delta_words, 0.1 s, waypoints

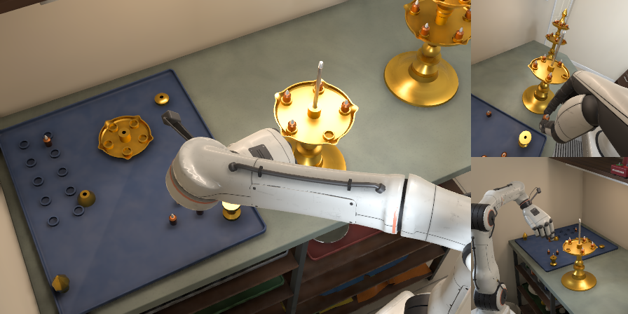R 19 993 655, -12 95 27, 85 -4 52, 3, tips 21 48 176, 23 80 178, 9 64 89, -15 61 79, -31 59 72. Base. Camera 1182, 0 82 57, 100 1 0

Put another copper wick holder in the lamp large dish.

R right 42 up 27 away 15 ccw 1 tipright 1 close 3t501512497i501489496m500499500r500500500l501500500 B500500500
